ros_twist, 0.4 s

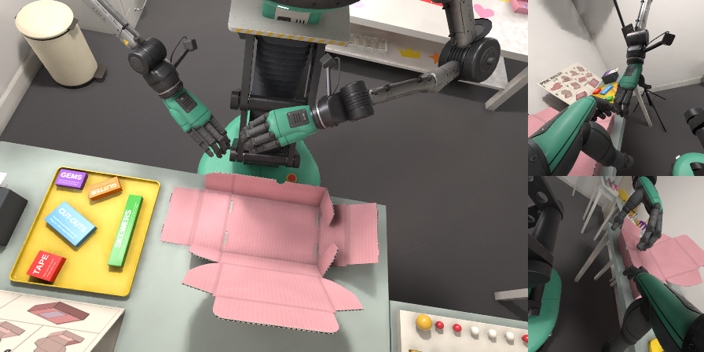R 244 -189 818, 4 5 -100, 56 83 7, 96, tips 15 -36 106, 21 130 107, 4 130 108, -12 131 104, -31 124 85. L 273 -35 892, -12 -35 -93, -37 88 -29, 85, tips 15 3 124, 21 -97 126, 4 -97 125, -12 -98 122, -27 -95 107. Base. Camera 680 -75 1524, -43 7 -90, -6 99 10

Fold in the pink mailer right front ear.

right_twist: {linear: {x: 0.000, y: 0.000, z: 0.000}, angular: {x: 0.00, y: 0.00, z: 0.00}}
right_gripper: {position: 0.096}
right_thumb: {thumb_x: 0.000, thumb_y: 0.000, thumb_z: 0.000}
right_index: {index_x: 0.000, index_y: 0.000, index_z: 0.000}
right_middle: {middle_x: 0.000, middle_y: 0.000, middle_z: 0.000}
right_ring: {ring_x: 0.000, ring_y: 0.000, ring_z: 0.000}
right_little: {little_x: 0.000, little_y: 0.000, little_z: 0.000}
left_twist: {linear: {x: 0.119, y: 0.086, z: -0.050}, angular: {x: 0.64, y: 0.11, z: 0.90}}
left_gripper: {position: 0.085}
left_thumb: {thumb_x: 0.000, thumb_y: 0.000, thumb_z: 0.000}
left_index: {index_x: 0.000, index_y: 0.000, index_z: 0.000}
left_middle: {middle_x: 0.000, middle_y: 0.000, middle_z: 0.000}
left_ring: {ring_x: 0.000, ring_y: 0.000, ring_z: 0.000}
left_little: {little_x: 0.000, little_y: 0.000, little_z: 0.000}
cmd_vel: {linear: {x: 0.000, y: 0.000}, angular: {z: 0.000}}
